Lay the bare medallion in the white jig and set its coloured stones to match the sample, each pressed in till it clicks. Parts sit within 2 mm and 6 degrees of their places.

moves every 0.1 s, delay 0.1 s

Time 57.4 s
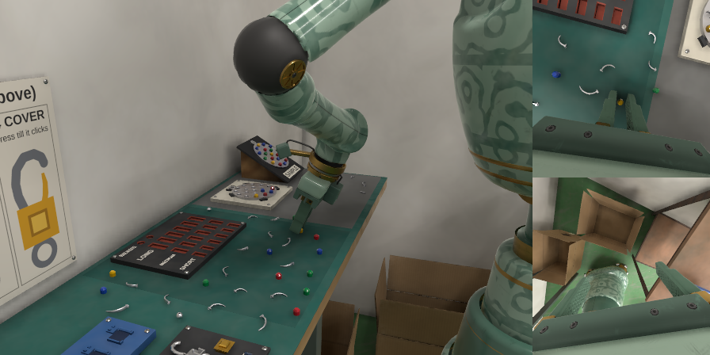C518 R661561561500600500597500523110e659530493 L514594461465592515539500592012e502507398

hold
hold
L501498500
L500492500
L499486501
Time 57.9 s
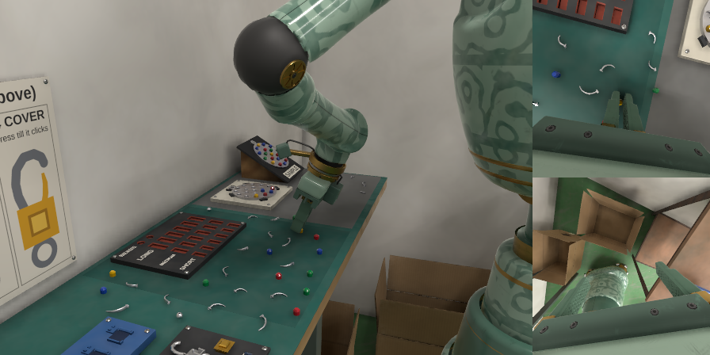C518 R661561561500600500597500523110e659530493 L514593461465592515539500592008e501506398

L497483510
L494482522
L491484534
L489488542
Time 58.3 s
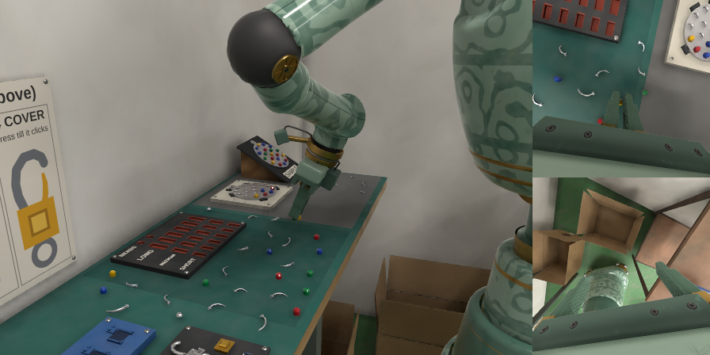C518 R661561561500600500597500523110e659530493 L512586467465592515539500592008e500507402

L488494546e505521527
L488498547e507522531
L488499547e509521532
L488499547e510519534
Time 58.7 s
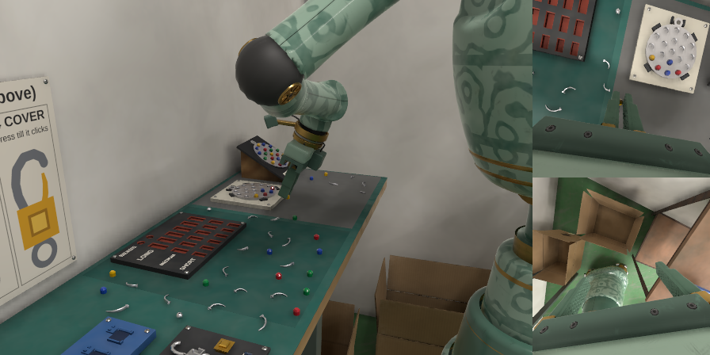C518 R661561561501600500597500523110e659530493 L507584487465593515539500592008e503516415

L487500547e510516536
L487500546
L489502543
L490505538
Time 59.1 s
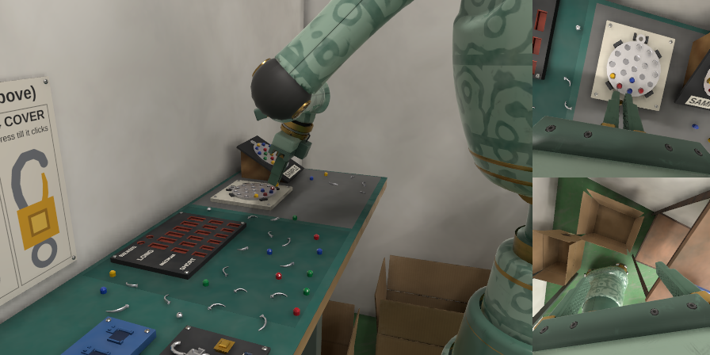C518 R661561561500600500597500523110e659530493 L501584508465593514539500592008e508522431

L492506529
L495505520
L497503510
hold
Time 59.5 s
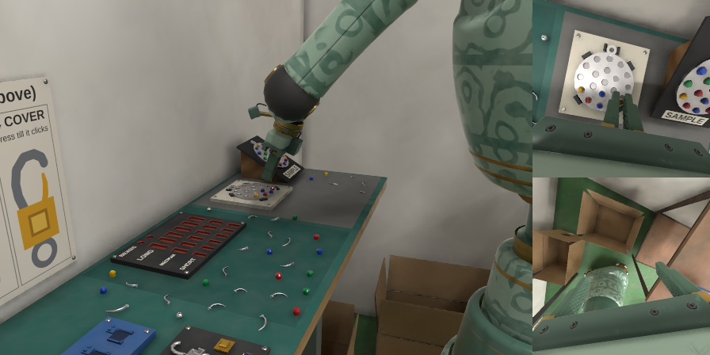C518 R661561561500600500597500523110e659530493 L498586519465593515539500592008e511524440

hold
L500500499
L500501499
L500505499
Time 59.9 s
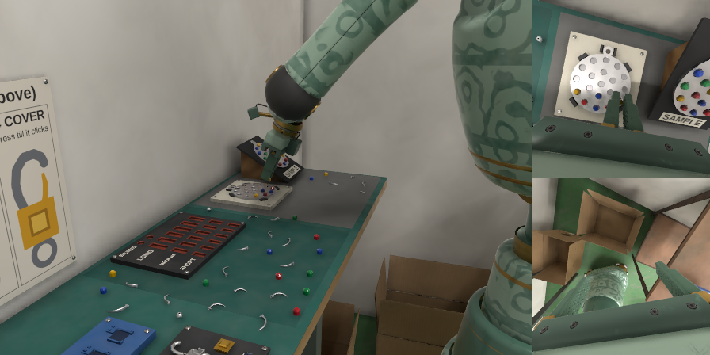C518 R661561561500600500597500523110e659530493 L498586519465592515539499592008e511524439

L500510500
L500511500
L500509500
L500509500
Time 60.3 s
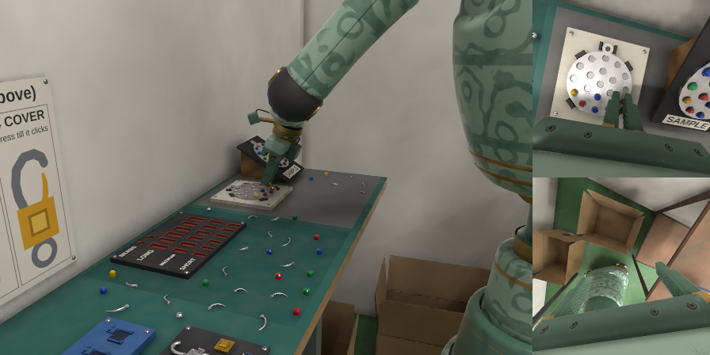C518 R661561561500600500597500523110e659530493 L498590519465592515539500592008e512525440

L499512500
L500507500
L500502499
L500501499
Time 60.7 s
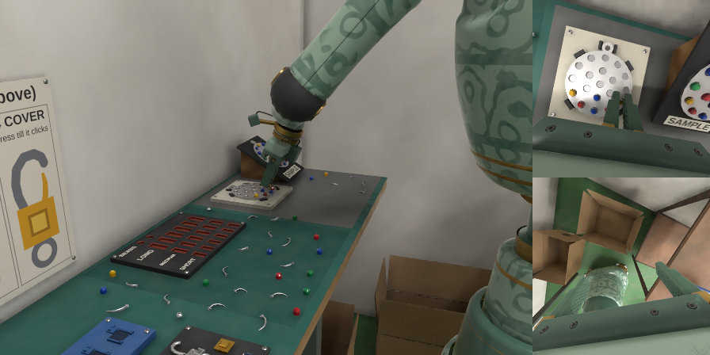C518 R662561560500600500597500523110e659530493 L498590519465592515539500592008e513525440

hold
hold
hold
L501501500500500500510
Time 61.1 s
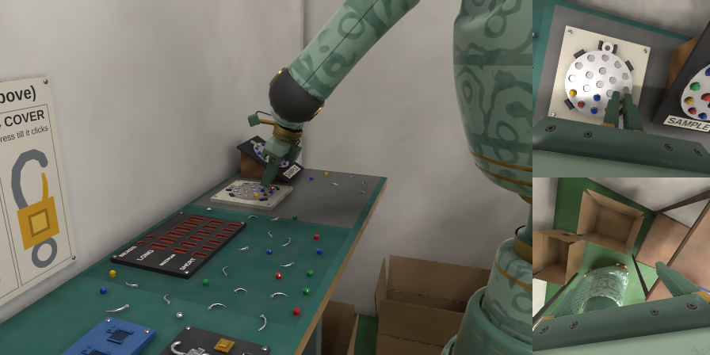C518 R662561561500600500597500523110e659530493 L498590519465592515539499592008e512525440

L501501499500500500506
L500501499
hold
L500500500
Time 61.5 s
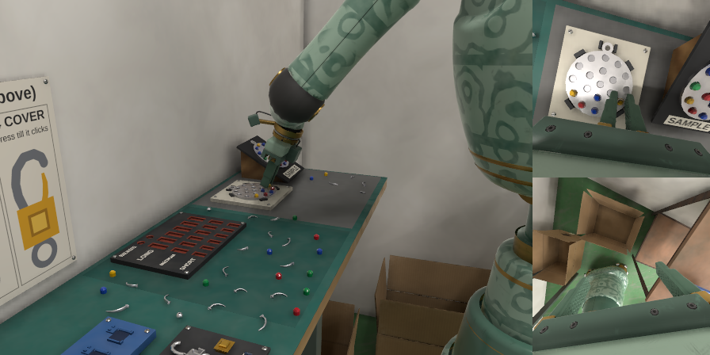C518 R662561561500600500597500523110e659530493 L498590519465592515539500592014e513525440

L500494500
L501487498
L504485488
L508487476e489494478
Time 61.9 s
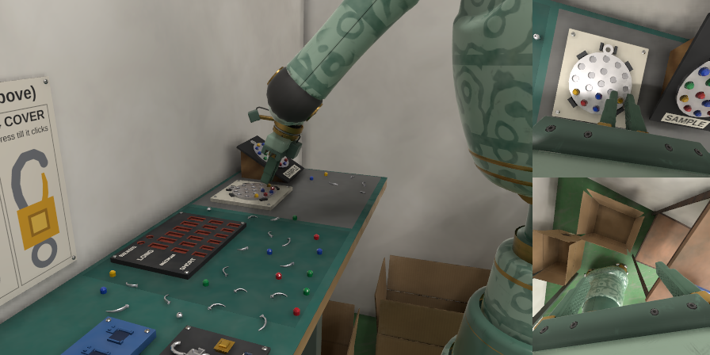C518 R661561561500600500597500523110e659530493 L499586517465592515539499592014e511524437

L512491465e488492470
L514494457e489491464
L516497454e490490463
L516499454
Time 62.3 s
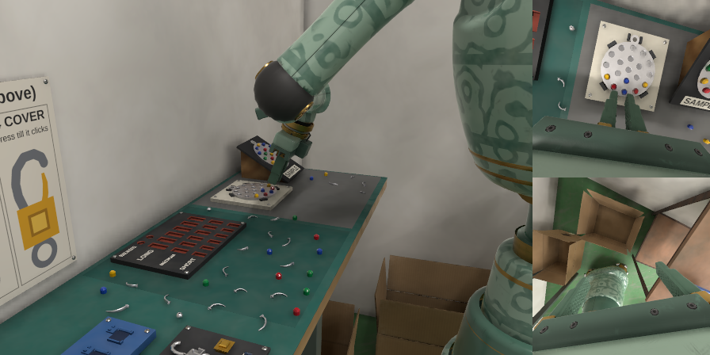C518 R661561561500600500597500523110e659530493 L504583500465592516539499592014e506520423

L516500453
L516500453
L516500453
L516500454
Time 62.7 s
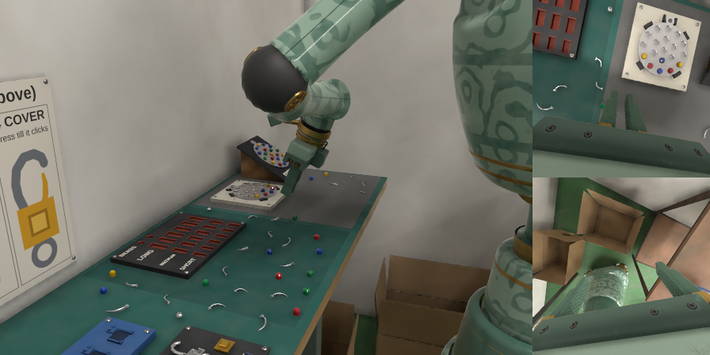C518 R661561561500600500597500523110e659530493 L511583481465592516539499592014e503513408

L516500454e493479475
L516502454e494479478
L515507458e498484481
L513511464
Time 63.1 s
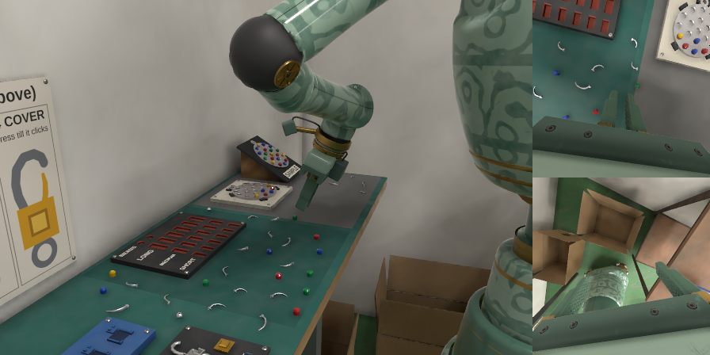C518 R661561561500600500597500523110e659530493 L518585461465592516539499592014e500505398

L509513473
L507511482
L504506491
L501502497
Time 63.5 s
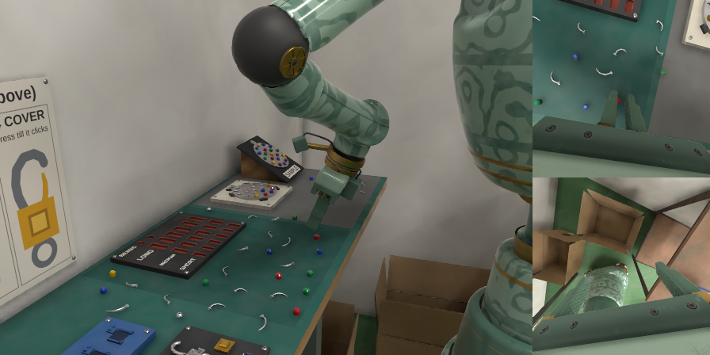C518 R661561561500600500597500523110e659530493 L521589453465592515539499592014e502504394

hold
hold
L500505500500500500503
L500509501
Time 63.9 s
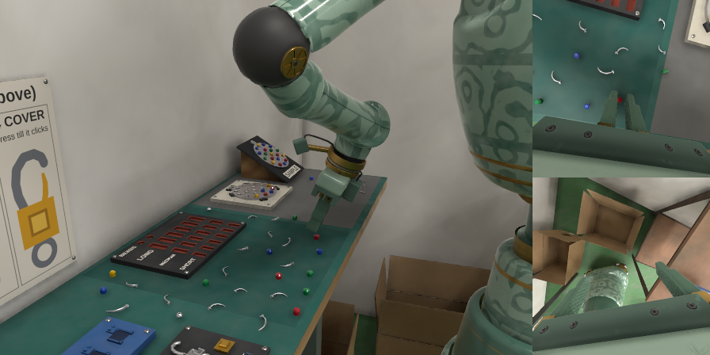C518 R661561561500600500597500523110e659530493 L521590453465592515539500592017e502505394

L500510501
L500508500
L500504500
hold
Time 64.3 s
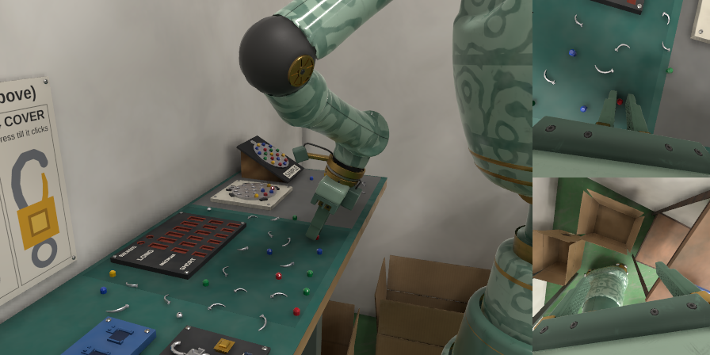C518 R661561561500600500597500523110e659530493 L521594453465592515539500592017e504507394

hold
L500500500500500500483
hold
hold
hold
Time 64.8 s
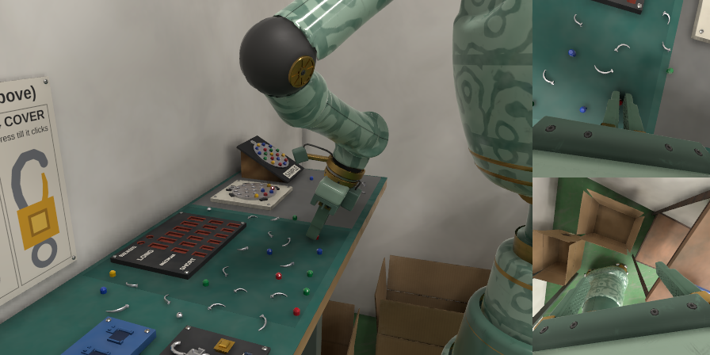C518 R661561561500600500597500523110e659530493 L521594453465592515539500592008e504507394

L501499499
L501492499
L499485501
L494482510
L488482520e490494513
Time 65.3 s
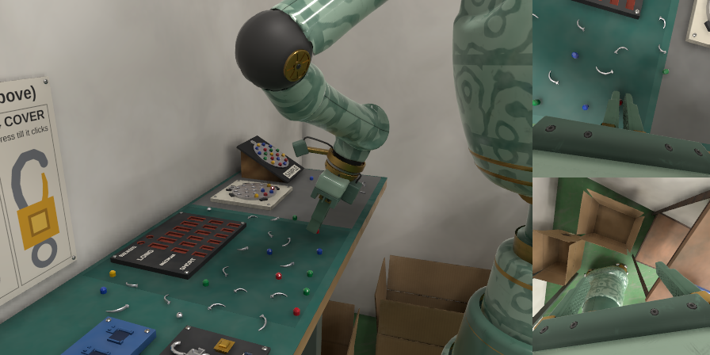C518 R661561560500600500597500523110e659530493 L520589455465592515539499592008e502504394

L482485531e490498518
L478488538e493504520
L475493542e497510521
L475498543e501514523
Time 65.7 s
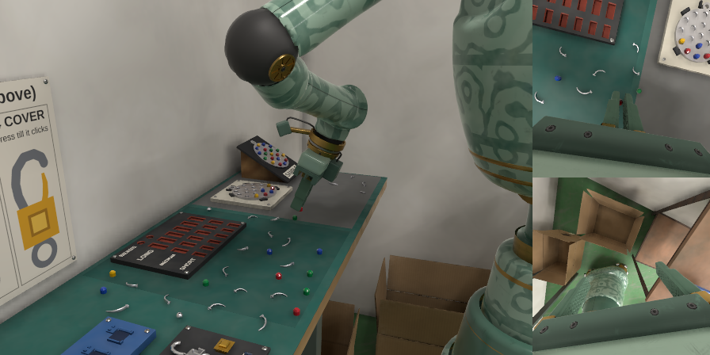C518 R661561561500600500597500523110e659530493 L511584470465592515539500592008e499506403

L475500544e503515525
L476499544
L476499543
L476500542
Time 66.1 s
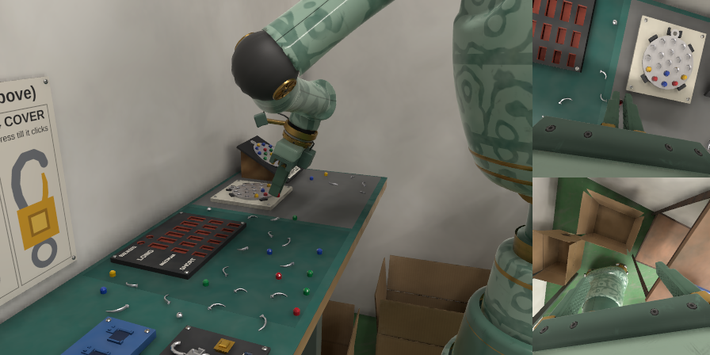C518 R661561561501600500597500523110e659530493 L500583489465593515539500592008e501513414

L477503540
L480505536
L485506527
L490505518
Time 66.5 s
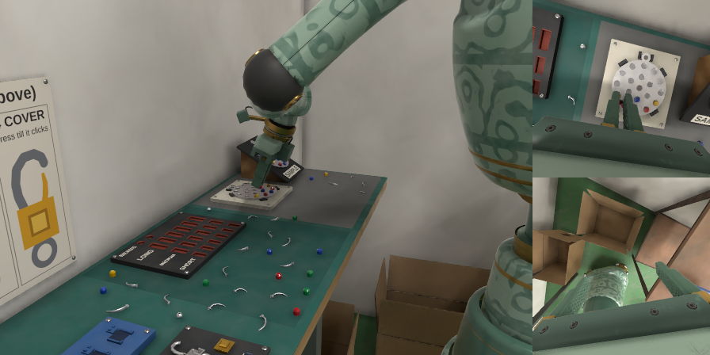C518 R661561561501600500597500523110e659530493 L492585505465593515539500592008e504518426

L495503509
hold
hold
L500500499
hold
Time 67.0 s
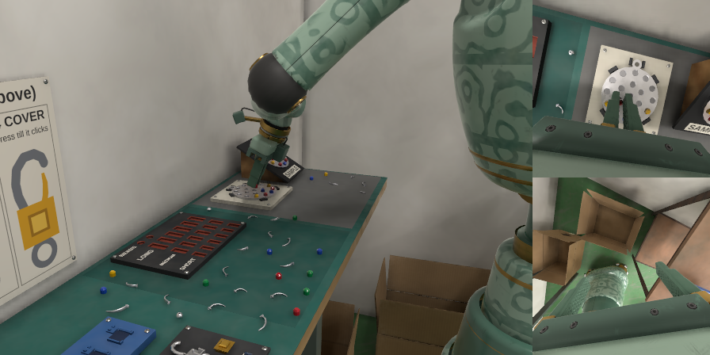C518 R661561561500600500597500523110e659530493 L490586507465592515539499592008e505519428

L500505500
L500510500
L500511499
L500509500
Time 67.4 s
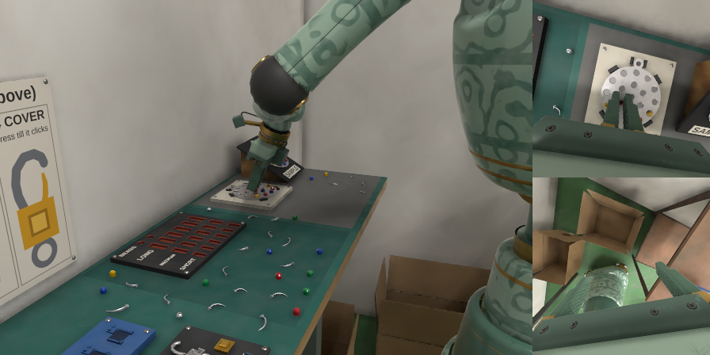C518 R661561561500600500597500523110e659530493 L490590507465592515539500592008e506520429

L499510500
L499512500
L500507500
L501502499
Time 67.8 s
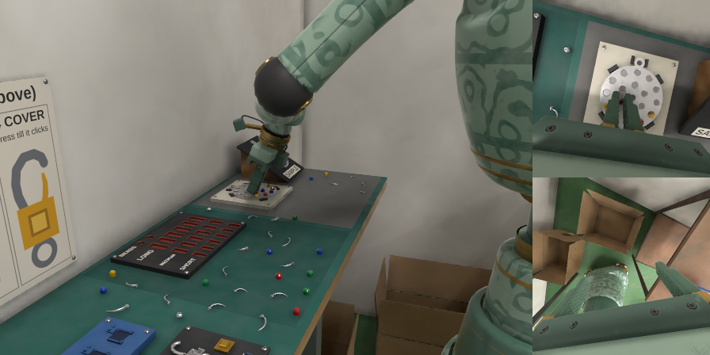C518 R662561560500600500597500523110e659530493 L490590507464592515539500592008e506520429

L501501499
hold
hold
hold
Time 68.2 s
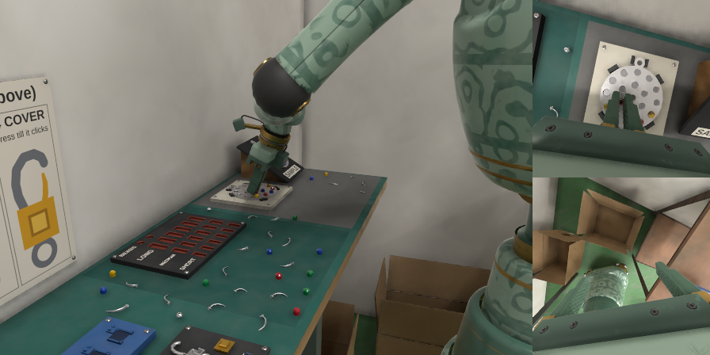C518 R662561561500600500597500523110e659530493 L490590507465592515539500592008e506520429

L501501500500500499510
L501501500500500499505
L500500499
L500494499
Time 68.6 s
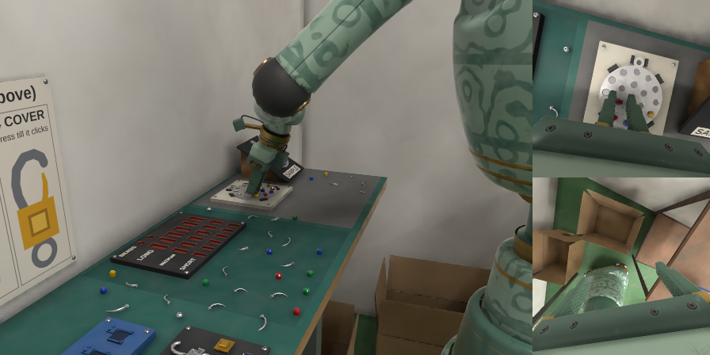C518 R662561561500600500597500523110e659530493 L490590507465593515539500592013e506520429

L500487497500500500500
L502485486500501500500
L504487472500503500500
L505491459500504500500e481474465
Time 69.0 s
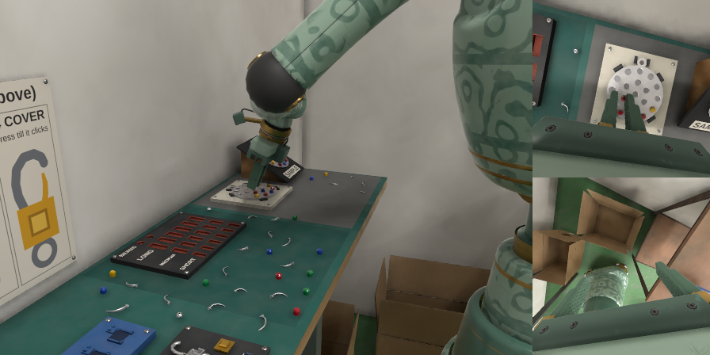C518 R661561561500600500597500523110e659530493 L491585501465592516541499591013e502516422

L506494450500505500500
L507497446500505500500
L508499446499506500500
L508500445499506500500
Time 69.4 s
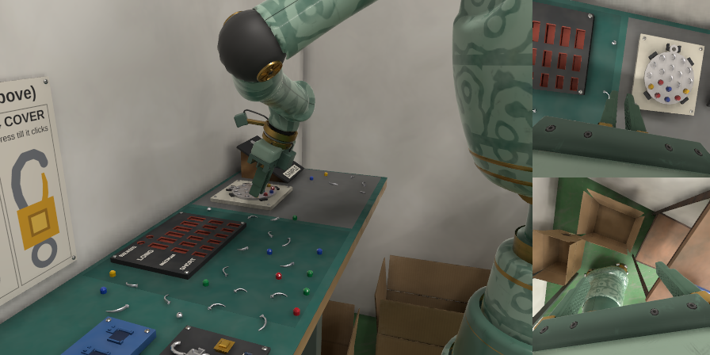C518 R661561561500600500597500523110e659530493 L494583479466592519548500588013e494500407

L507499445500506500500
L507499446500505500500
L508500446499505499500
L509500447499506499500
